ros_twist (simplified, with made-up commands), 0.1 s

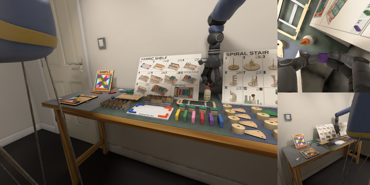R 517 -834 78, 2 -2 -100, 100 1 2, 22, tips 0 -24 159, 15 20 160, -15 20 160. Camera -227 -426 254, 96 4 -26, 2 -100 -5

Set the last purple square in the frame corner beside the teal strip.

twist: {linear: {x: -0.036, y: 0.005, z: 0.099}, angular: {x: 0.10, y: -0.07, z: -0.20}}
gripper: {position: 0.007}
thumb: {thumb_x: 0.000, thumb_y: 0.000, thumb_z: 0.000}
index: {index_x: 0.000, index_y: 0.000, index_z: 0.000}
middle: {middle_x: 0.000, middle_y: 0.000, middle_z: 0.000}
